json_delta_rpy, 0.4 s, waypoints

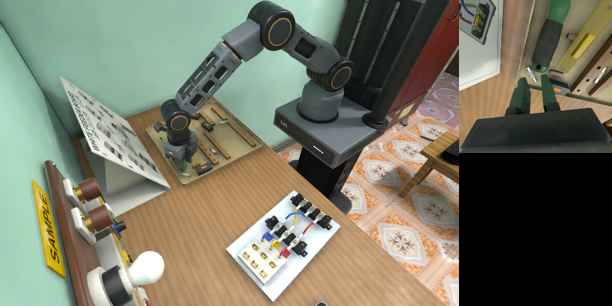R 589 -94 864, 0 0 -100, -90 -44 0, 21. Base. Camera 796 447 1484, -41 -56 -72, -81 58 0

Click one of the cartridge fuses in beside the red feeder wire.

{"arm": {"position": {"x": 2.4, "y": 14.6, "z": -14.3}, "rotation": {"roll": 0.1, "pitch": 0.0, "yaw": 11.9}, "grip": 0.17}}
